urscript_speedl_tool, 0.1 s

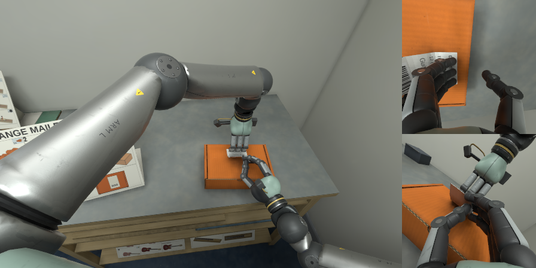R 161 562 393, -37 -1 93, 74 -60 29, 0, tips 0 -5 143, 23 1 145, 0 7 146, -23 2 145. L 137 589 510, -2 99 10, 0 -10 100, 49, tips 0 35 145, 23 -32 146, 0 -32 146, -23 -32 146. Base. Camera 686, 0 73 68, 100 0 0

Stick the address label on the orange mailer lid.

speedl(in_tool([0.000, 0.000, 0.000, 0.00, 0.00, 0.00]), a=5) # right
rq_move(255) # right
set_thumb([0.000, -0.057, 0.048]) # right
set_index([0.000, 0.000, 0.000]) # right
set_middle([0.000, 0.079, 0.077]) # right
set_ring([0.000, 0.013, 0.011]) # right
speedl(in_tool([0.000, 0.000, 0.000, 0.00, 0.00, 0.00]), a=5) # left
rq_move(154) # left
set_thumb([0.000, 0.000, 0.000]) # left
set_index([0.000, 0.000, 0.000]) # left
set_middle([0.000, 0.000, 0.000]) # left
set_ring([0.000, -0.004, 0.013]) # left
set_base([0.000, 0.000, 0.00])
